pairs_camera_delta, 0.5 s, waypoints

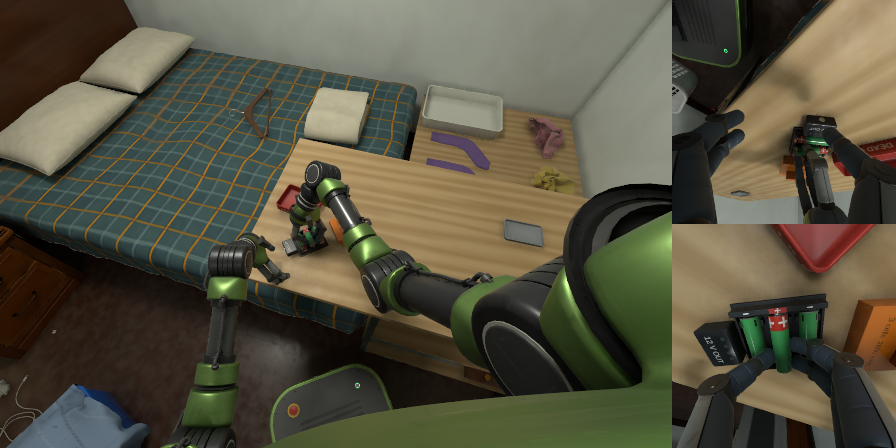R -80 47 953, 9 66 74, 91 -36 22, 13, tips 0 -17 145, 12 13 146, -12 14 147. L -170 109 863, 36 37 86, -43 -75 50, 86, tips 0 52 145, 12 -51 147, -12 -51 146. Base. Camera 1646, 0 -53 -85

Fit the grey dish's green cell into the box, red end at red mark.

R: position x=+0 y=+1 z=+1 rotation rx=-0.1 ry=+0.0 rz=+0.0 grip=+9 thumb thumb_x=+0 thumb_y=-5 thumb_z=+0 index index_x=+0 index_y=+5 index_z=+1 middle middle_x=+0 middle_y=+3 middle_z=+0 | L: position x=+0 y=+0 z=+0 grip=+1 thumb thumb_x=+0 thumb_y=+0 thumb_z=+0 index index_x=+0 index_y=-1 index_z=-1 middle middle_x=+0 middle_y=+0 middle_z=+0
